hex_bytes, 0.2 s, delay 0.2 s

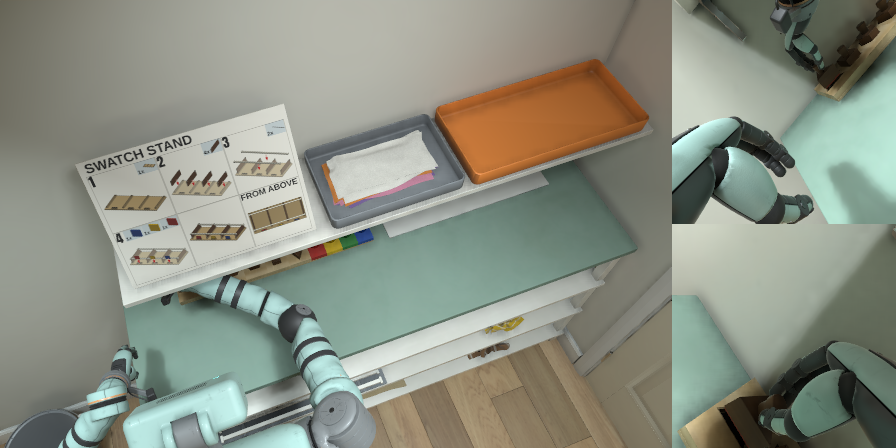R -477 1373 694, -4 100 6, -58 -8 81, 12, tips 14 27 105, 18 52 105, 3 51 106. L -550 1343 438, -6 98 20, 24 21 -95, 29, tips 13 -18 104, 17 -60 105, 4 -60 105. Base. Camera 1449, -3 85 53, 100 4 0

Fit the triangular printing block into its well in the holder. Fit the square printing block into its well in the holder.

80080181F800800800FFF800800800800800800800800800800800800800800800A33800800800800800800800800800800800800
